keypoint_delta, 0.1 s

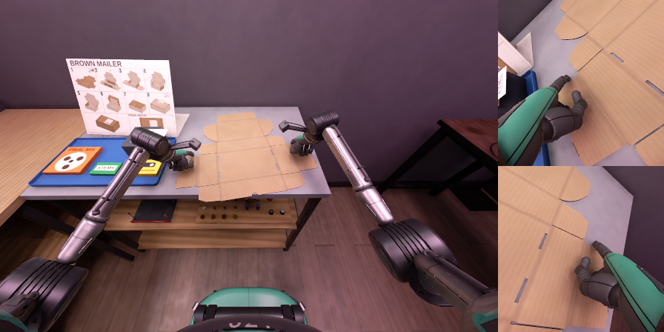R 191 479 448, -3 97 -24, 8 24 97, 0, tips 38 83 86, 27 147 93, 6 36 72, -9 33 67, -19 33 63. L -233 481 376, 2 98 -22, 8 -22 -97, 0, tips 38 -83 86, 28 -145 95, 5 -36 72, -9 -33 67, -19 -34 62. Base. Head 0 41. Camera 1284, 0 75 66, 100 0 0

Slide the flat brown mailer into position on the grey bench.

R505501471499500499499500499t501500500i500494507m500499500r500500501l501501500 L502503483500498496500499495t500500500i500504505m500501501r500500500l501500500 B500500500
